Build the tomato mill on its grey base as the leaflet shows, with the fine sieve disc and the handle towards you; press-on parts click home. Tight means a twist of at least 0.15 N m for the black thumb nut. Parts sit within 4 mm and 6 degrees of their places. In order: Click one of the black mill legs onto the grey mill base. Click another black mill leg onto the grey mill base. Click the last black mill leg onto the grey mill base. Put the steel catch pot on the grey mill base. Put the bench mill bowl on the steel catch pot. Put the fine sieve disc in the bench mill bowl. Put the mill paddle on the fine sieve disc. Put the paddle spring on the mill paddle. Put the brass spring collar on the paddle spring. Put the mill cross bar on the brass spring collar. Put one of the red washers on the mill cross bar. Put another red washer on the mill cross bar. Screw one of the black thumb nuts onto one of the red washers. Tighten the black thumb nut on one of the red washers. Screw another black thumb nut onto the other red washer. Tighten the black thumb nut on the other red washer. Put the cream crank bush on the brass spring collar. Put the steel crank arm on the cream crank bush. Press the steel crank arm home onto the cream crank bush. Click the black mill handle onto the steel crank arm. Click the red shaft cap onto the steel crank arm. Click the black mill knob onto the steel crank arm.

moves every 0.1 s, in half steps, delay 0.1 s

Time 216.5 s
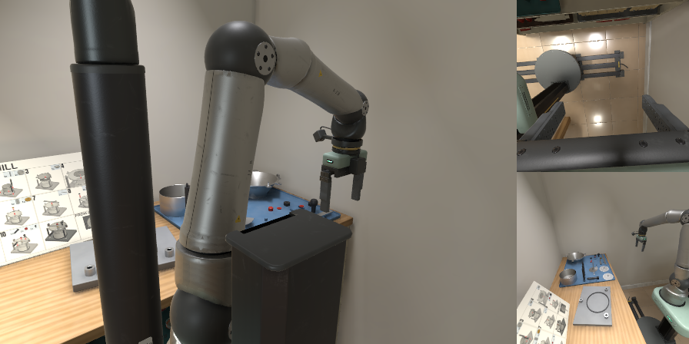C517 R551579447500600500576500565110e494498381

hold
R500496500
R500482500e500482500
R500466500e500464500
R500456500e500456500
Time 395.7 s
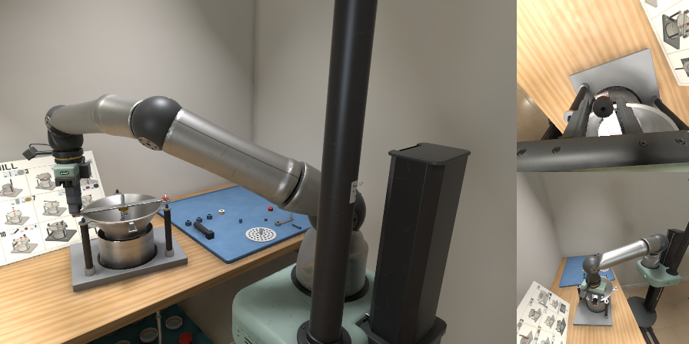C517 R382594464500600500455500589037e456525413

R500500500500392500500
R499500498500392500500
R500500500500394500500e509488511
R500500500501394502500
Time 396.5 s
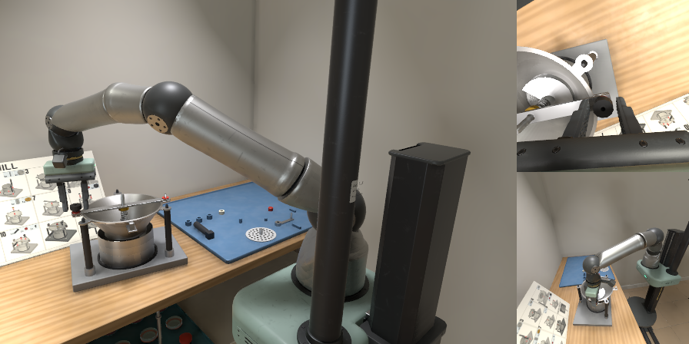C517 R382594464500600500416500446037e459519420

R500500500500438500500
hold
hold
R500500500500500500463
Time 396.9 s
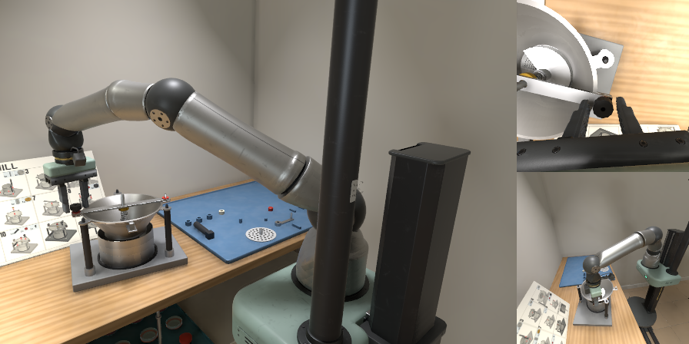C517 R382594464500600500433500425037e460519421

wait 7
R500502500
hold
hold
R500502500500548500500
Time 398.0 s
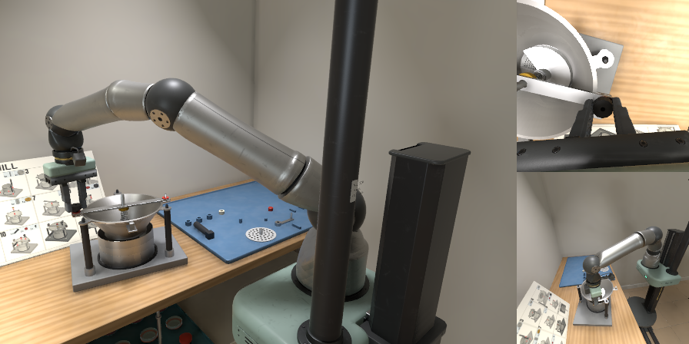C517 R382594464500600500434500425026e460519421

R500502500500594500500e493512483
R500502500500606500500
R500502500500608500500
R500502500500608500500e492514482
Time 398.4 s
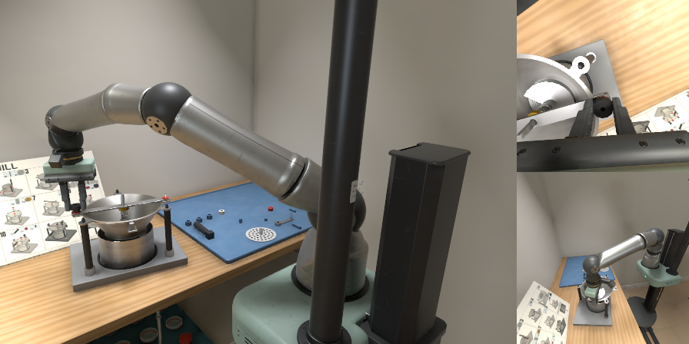C517 R382594464500600500400500493026e458521418

R500502500500608500500
R500502500500608500500
R501502502500608500500e492516482
R501502502500608500500
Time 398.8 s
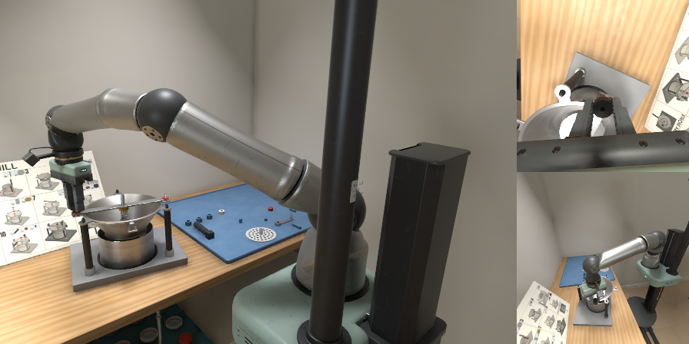C517 R382594464500600500428500569026e456524414

R500502500500608500500
R502502499500608500500e491518484
R502502499500608500500
R502502499499608498500
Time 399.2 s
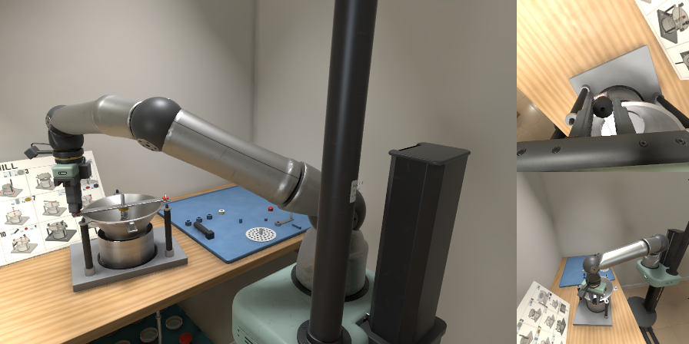C517 R381594464500600500503500600026e455528411

R502502499499606498500
R502502499499606498500e491520489
R502502499499608498500
R502502499500608500500
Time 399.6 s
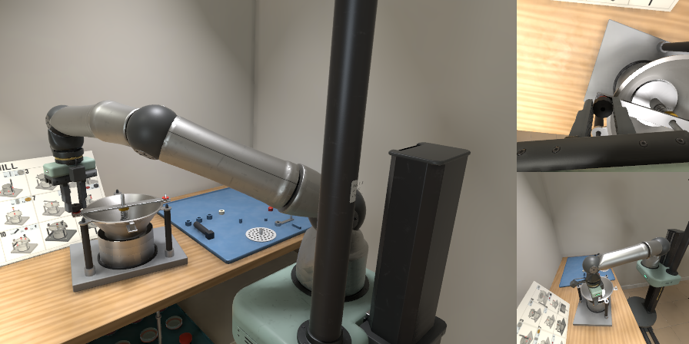C517 R382594464500600500576500565026e453531409

R502502499500608500500e492518491
R502502499499608498500
R502502499499606498500
R500502500499606498500e495516496
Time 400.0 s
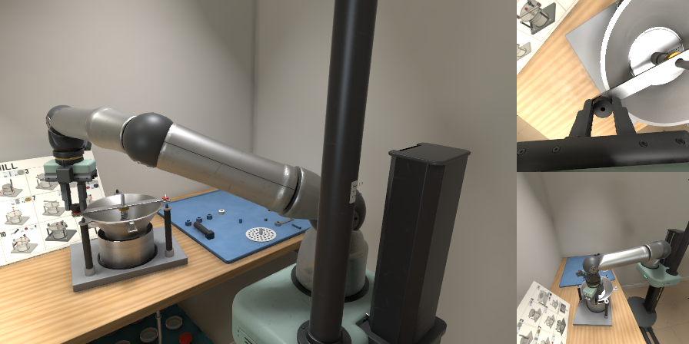C517 R382594464500600500599500487026e452534408

R500502500499608498500
R500502500500608500500e494516494
R500502500500608500500
R500502500499608498500
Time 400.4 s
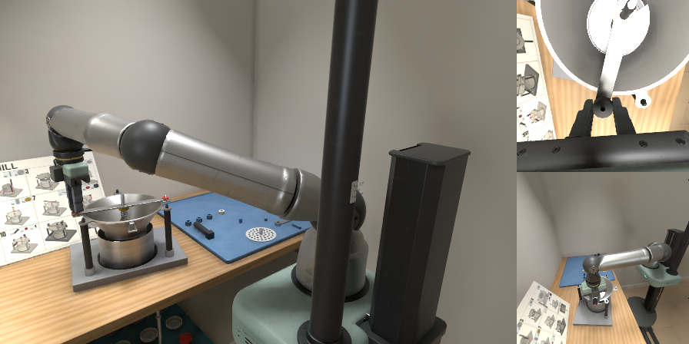C517 R382594464500600500557500418026e451537406

R500502500499600498500e495518496
R500502500500560500500
R500502500500520500500
hold
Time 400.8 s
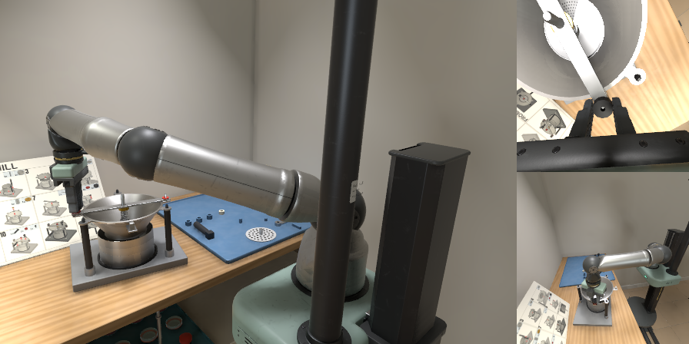C517 R382594464500600500512500401026e451539406

hold
R500502500500500500511
hold
hold
hold
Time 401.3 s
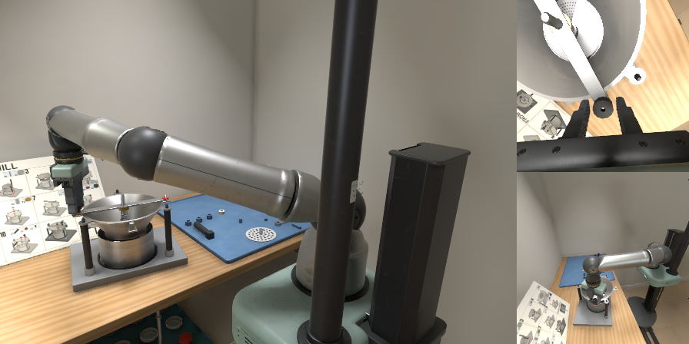C517 R382594464500600500512500401037e451539405

R500498500500492500500
R500498500500454500500
R500500500500412500500
R500500500500396500500e503490505
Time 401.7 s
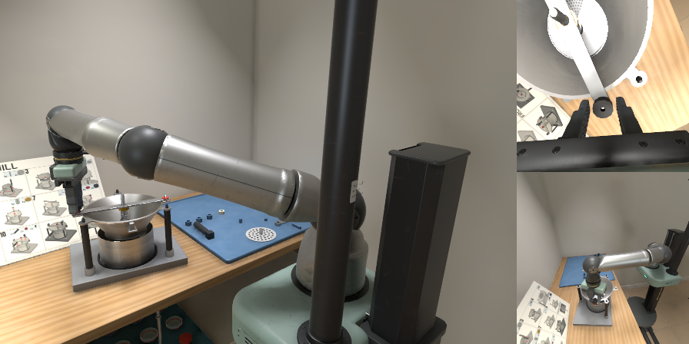C517 R382594464500600500537500407037e451538406

R500500500500394500500
R500500500500392500500
R500498500500392500500e503488505
R500500500500394500500
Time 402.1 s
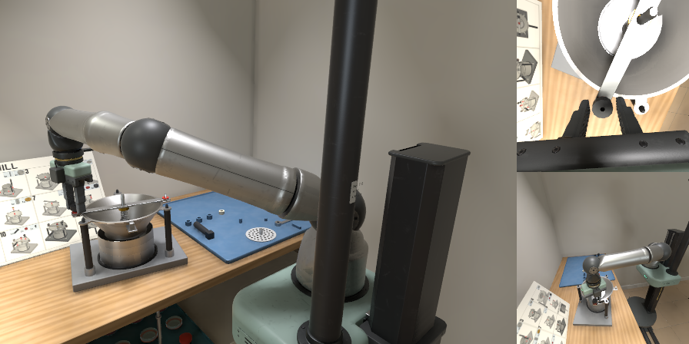C517 R382594464500600500593500465037e452535407

R500502500500392500500
R501498502500392500500e504488507
R500498500500392500500
R499502498500392500500
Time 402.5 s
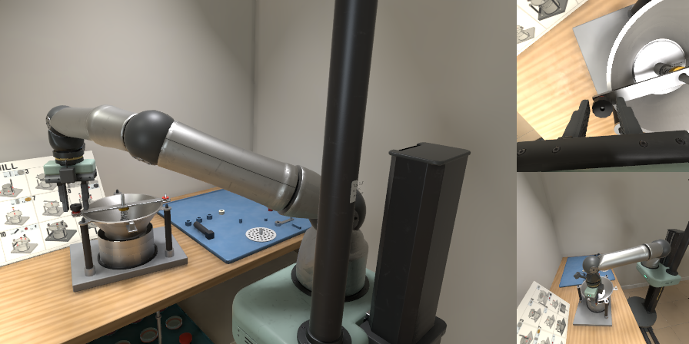C517 R382594464500600500589500546037e453532409

R500500500500394500500e505488509
R501498502500394500500
R500500500500392500500
R500498500500392500500e507486508
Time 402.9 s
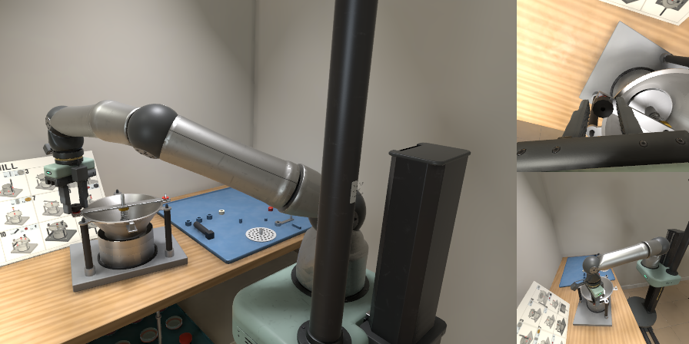C517 R382594464500600500526500597037e455528411

R500500500500394500500
R500500500500394500500
R501500502500392500500e508486509
R500500500500392500500
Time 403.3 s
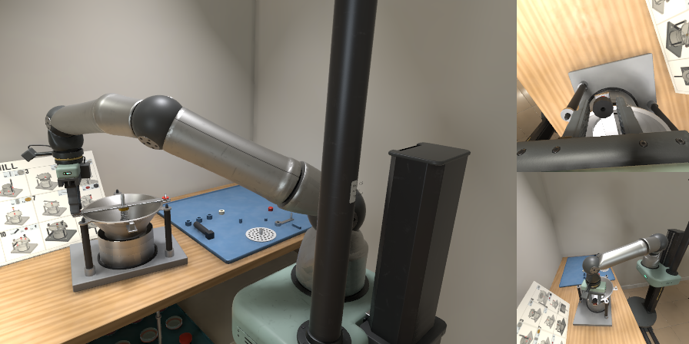C517 R382594464500600500446500584037e456525414

R499500498500392500500
R500498500500394500500e508488509
R500500500500394500500
R499500498500392500500
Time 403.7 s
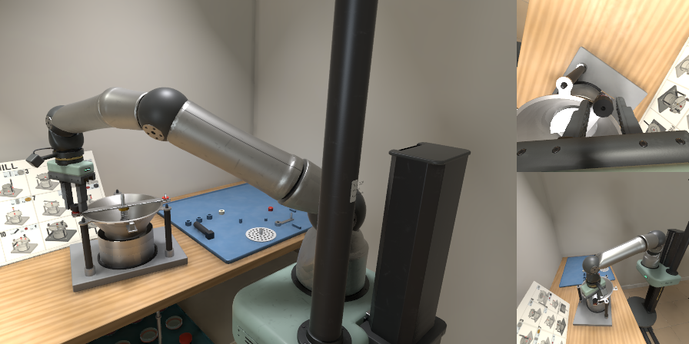C517 R382594464500600500401500516037e457522417

R501498502498392501500e508488514
R500500500498392501500
R500500500501400502500
R500500500501440502500
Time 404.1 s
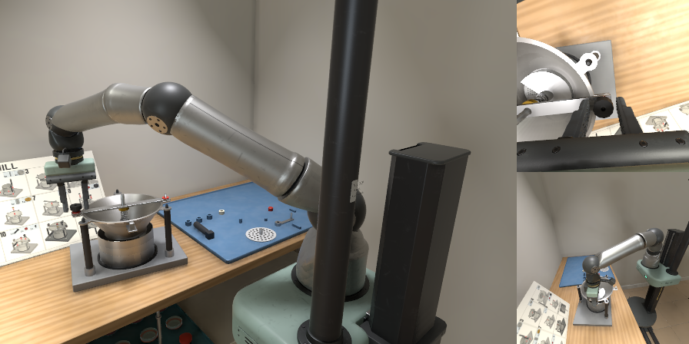C517 R382594464500600500421500438037e459519420

R500500500500480500500
hold
R500500500500502500463
hold
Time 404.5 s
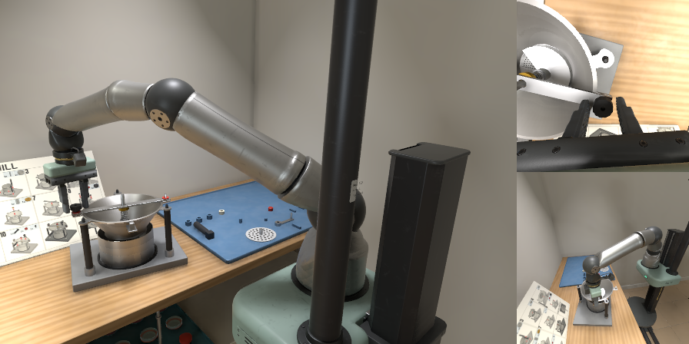C517 R382594464500600500434500425037e460519421

R500500500500500500500
hold
hold
hold
R500500500500546500500
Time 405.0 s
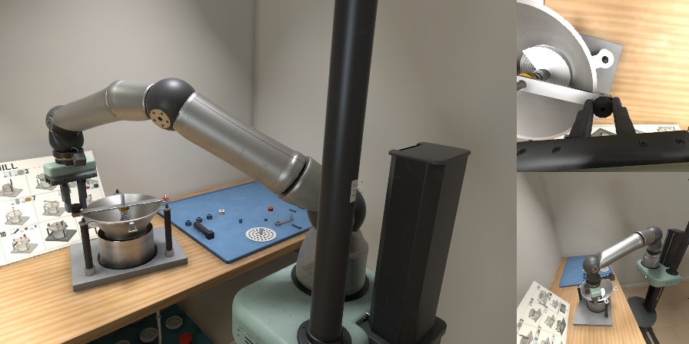C517 R382594464500600500433500425026e460519421

R500500500500592500500e492514482
R500500500500606500500
R500500500500608500500
R500500500500608500500e490514483
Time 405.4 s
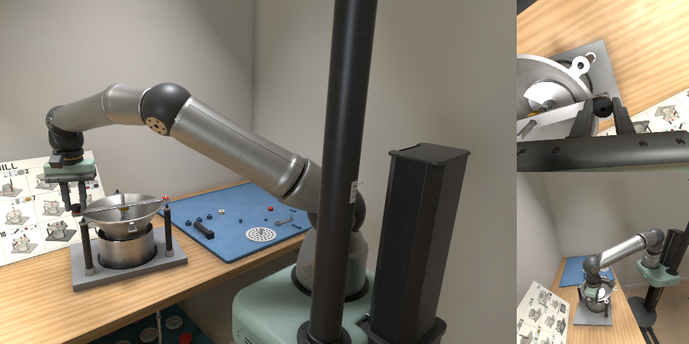C517 R382594464500600500400500493026e458521417

R500500500500606500500
R500500500500608500500
R500500500500608500500e491516484
R500500500500606500500
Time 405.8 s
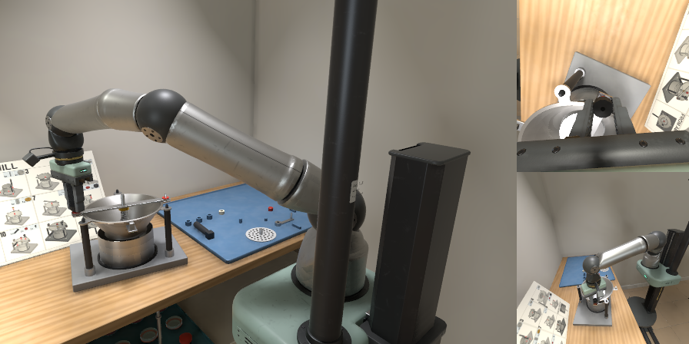C517 R382594464500600500428500569026e456525414

R502500499500608500500
R502500499500608500500e491518484
R500500500500608500500
R500500500500608500500
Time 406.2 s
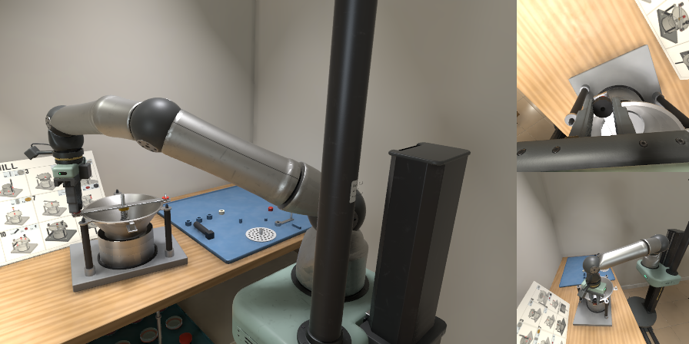C517 R382594464500600500503500600026e455528411

R502500499500608500500
R502500499500606500500e490518490
R500500500499606498500
R500500500500608500500
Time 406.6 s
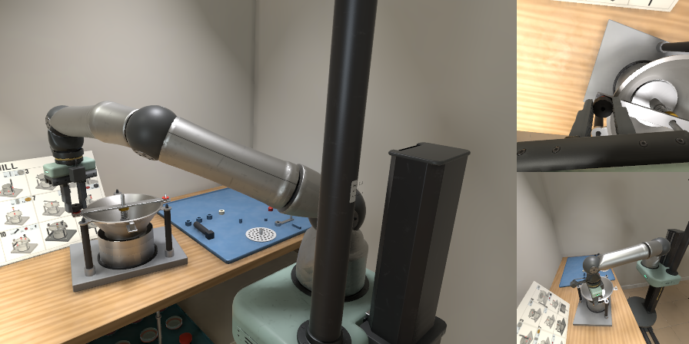C517 R382594464500600500576500565026e453532409

R502500499500608500500e494516490
R502500499500608500500
R500500500500608500500
R500500500500608500500e494516494
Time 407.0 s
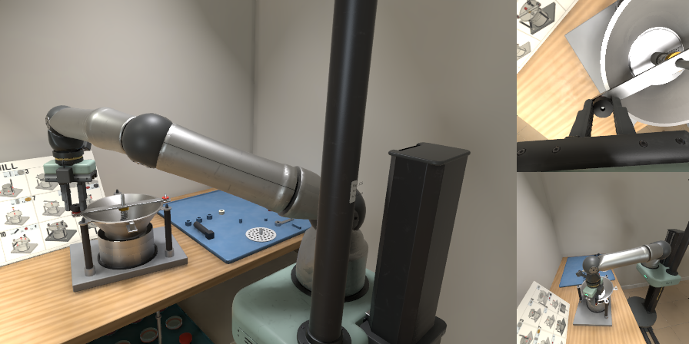C517 R382594464500600500599500487026e452534407

R500500500500606500500
R500500500500606500500
R500500500500608500500e495514496
R500500500500608500500
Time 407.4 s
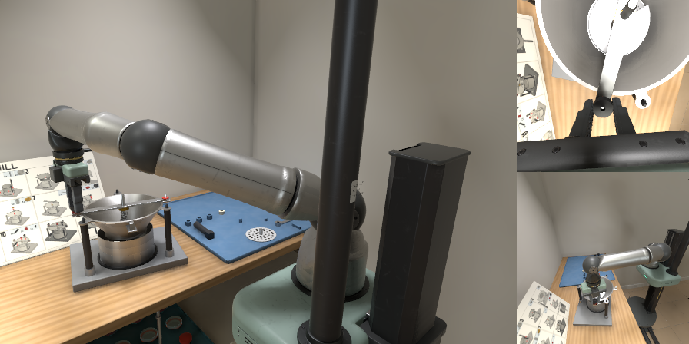C517 R382594464500600500557500418026e451538406

R500500500500600500500
R500500500500562500500e498508497
hold
hold
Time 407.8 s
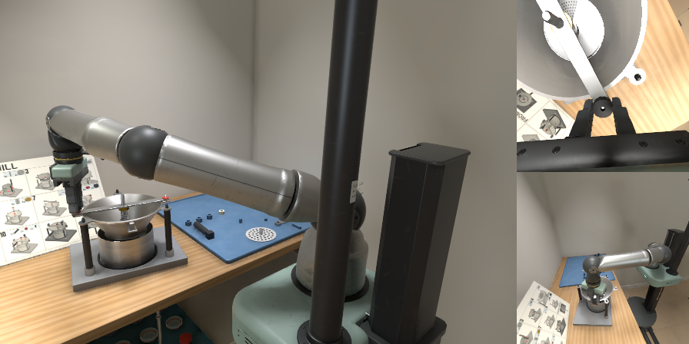C517 R382594464500600500512500401026e451539406

R500500500500500500500
hold
R500500500500500500511
hold
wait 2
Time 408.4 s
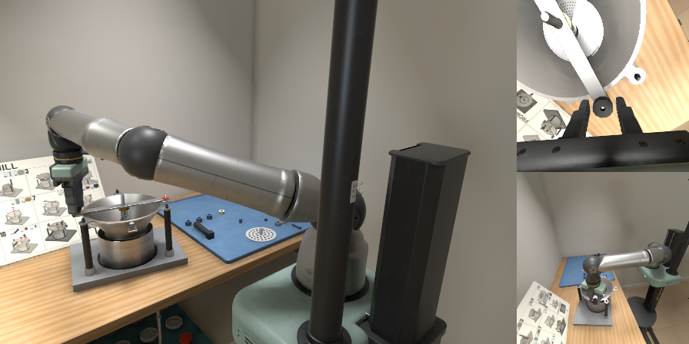C517 R382594464500600500512500401037e451539406

R500500500500492500500
R500500500500454500500
R500500500500414500500e502492503
R500498500500396500500
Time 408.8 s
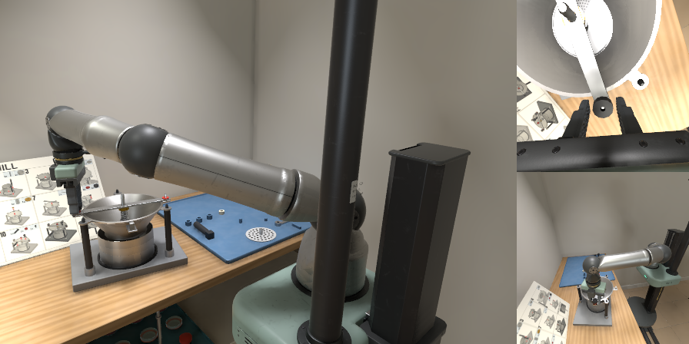C517 R382594464500600500546500411037e451538406

R500500500500392500500e504490502
R500500500500392500500
R500500500500392500500
R500498500500392500500e504486507
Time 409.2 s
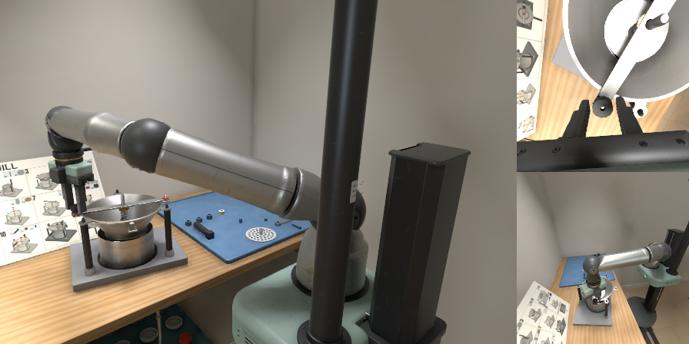C517 R382594464500600500597500475037e452535407

R501500502500394500500
R500500500500394500500e504488507
R500498500500392500500
R500500500500392500500
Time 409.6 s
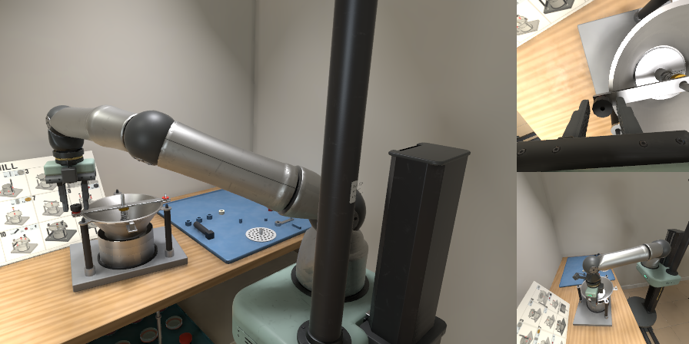C517 R382594464500600500584500555037e453532409

R500500500500392500500e504488507
R500500500500392500500
R499502498500394500500
R501500502500394500500e505486509
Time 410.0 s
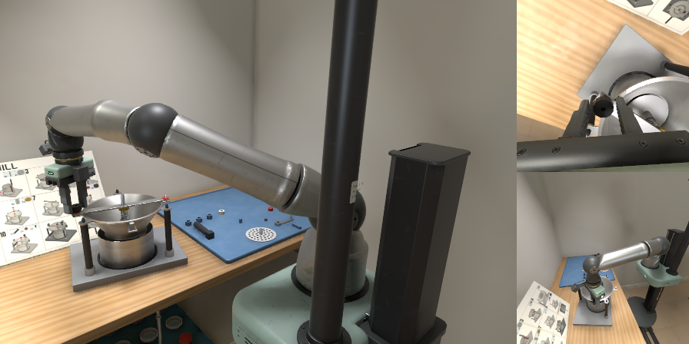C517 R382594464500600500516500599037e455528411

R500498500500392500500
R499500498500392500500
R500500500500394500500e508488509
R500500500500392500500
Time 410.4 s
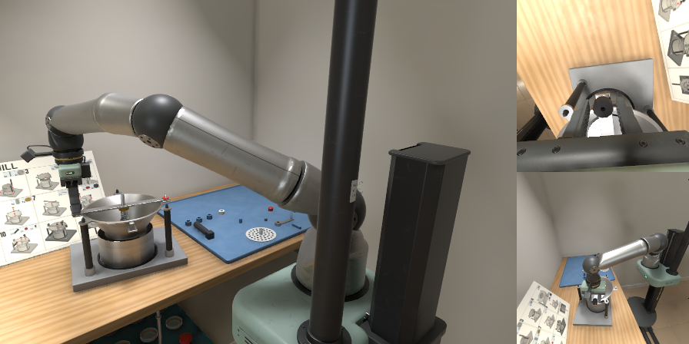C517 R382594464500600500438500578037e456525413

R500500500500392500500
R501498502501394502500e508486509
R500500500501394502500
R499500498500392500500
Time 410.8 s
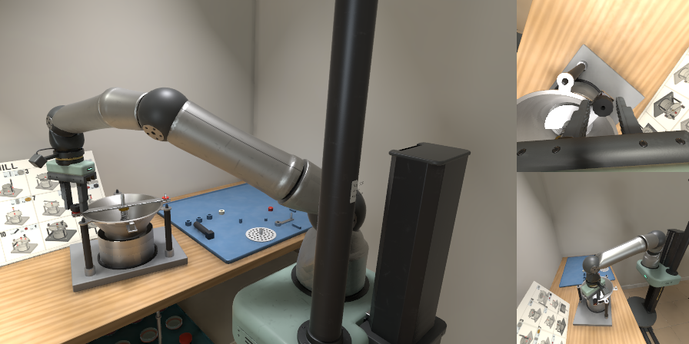C517 R382594464500600500400500506037e458522416

R501498502500392500500e507488517
R500500500500392500500
R499500498500400500500
R501500502500440500500
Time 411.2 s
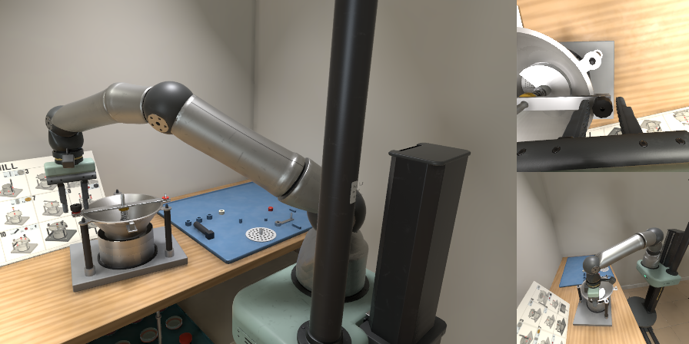C517 R382594464500600500427500432037e459520420

R500500500500480500500
hold
R500500500500500500463
hold
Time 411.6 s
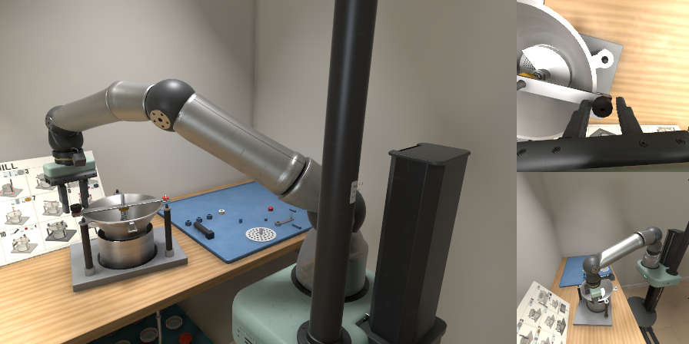C517 R382594464500600500434500425032e460519421

hold
hold
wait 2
R500500500500548500500e495506487
R500500500500594500500
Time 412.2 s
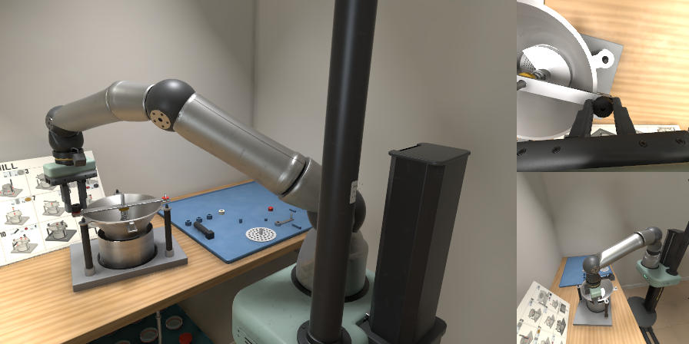C517 R382594464500600500423500436026e459520420

R500500500500606500500
R500500500500606500500e491514480
R500500500500608500500
R500500500500608500500
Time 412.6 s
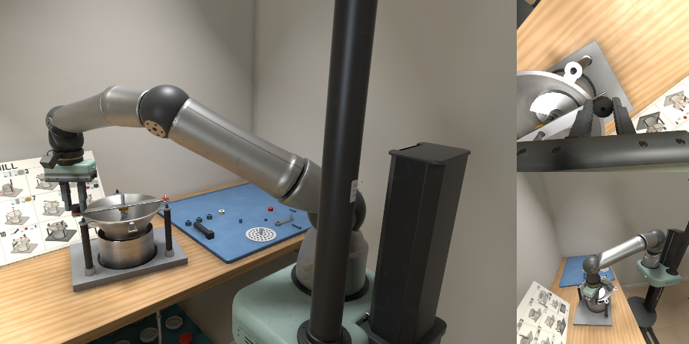C517 R382594464500600500401500514026e457522416

R500500500500608500500e493516483
R500500500500608500500
R500500500500606500500
R500500500500606500500e492516486
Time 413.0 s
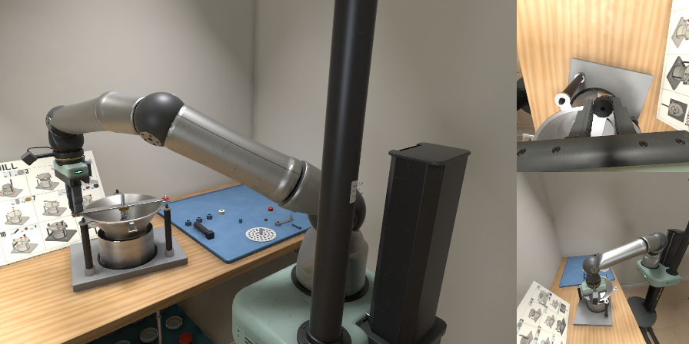C517 R382594464500600500444500583026e456525413

R500500500500608500500
R500500500500602500500
R500500500500576500500
R500500500500550500500e494510494
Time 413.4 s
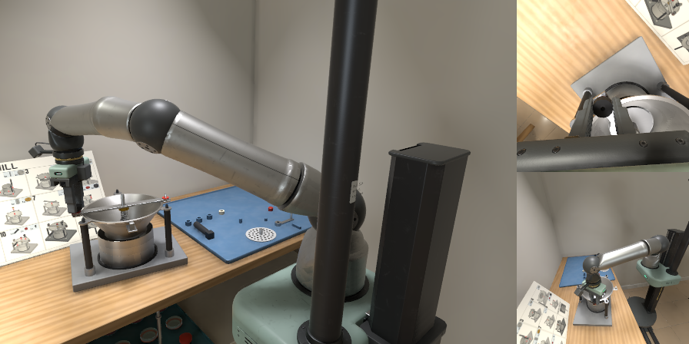C517 R382594464500600500513500599026e455528411

R500500500500538500500
R502500499500536500500
R500500500500536500500
R500500500499540498500
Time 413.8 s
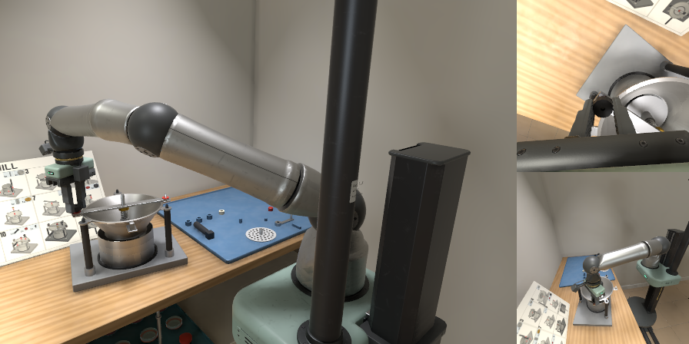C517 R382594464500600500541500591026e454530410

R500500500499566498500e495514496
R500500500500588500500
R502500499500574500500
R500500500500548500500
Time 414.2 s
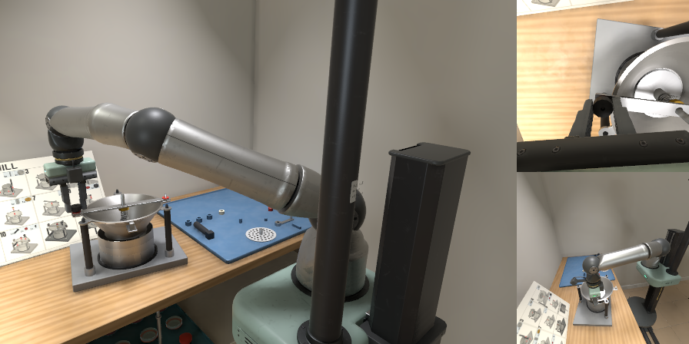C517 R382594464500600500582500557026e453532409

R500500500500538500500e497510495
R500500500500536500500
R500500500500536500500
R500500500500536500500
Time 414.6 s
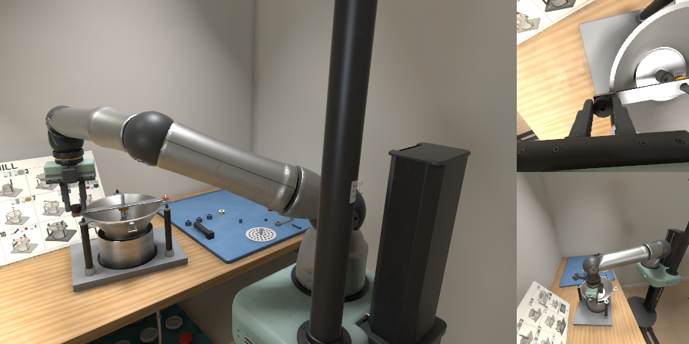C517 R382594464500600500595500531026e453533408

R500500500500536500500
R502500499500536500500
R502500499500538500500
R500500500500498500500
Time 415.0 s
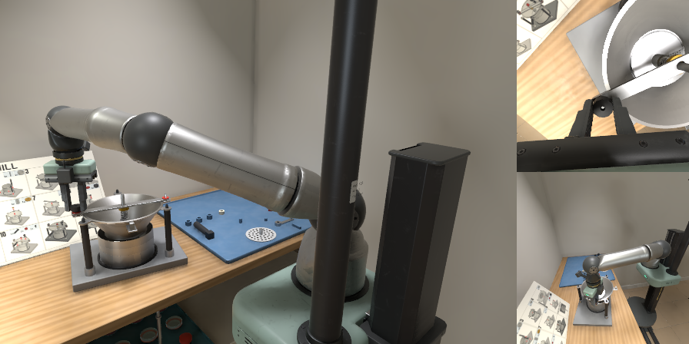C517 R382594464500600500600500504027e452534408

R501500502500480500500
hold
hold
hold
R499500503500506500500
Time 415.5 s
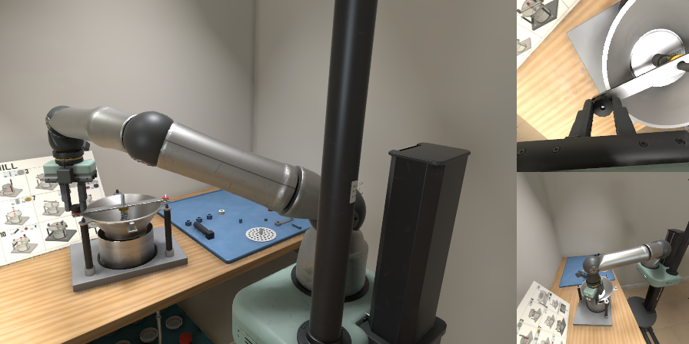C517 R382594464500600500599500512026e453533408

R499500503500512500500
R500500500
hold
hold
